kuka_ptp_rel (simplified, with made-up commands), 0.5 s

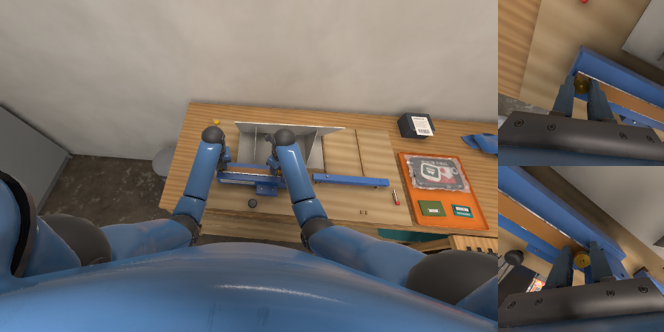R joints -18 15 82 0 -97 151, 507 -77 906, 0 0 -100, 73 -68 0, 29. L joints -7 10 88 0 -98 -158, 497 161 905, 0 0 -100, 26 -97 0, 24. Torso joints 805. Base. Camera 94 6 1711, 46 4 -89, 9 -100 0

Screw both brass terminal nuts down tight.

R: PTP_REL {A1 -0.50, A2 -0.62, A3 0.88, A4 -0.06, A5 -0.24, A6 -24.65}
L: PTP_REL {A1 0.07, A2 0.22, A3 -0.31, A4 0.09, A5 -0.25, A6 -0.29}
L: GRIP(38.7)
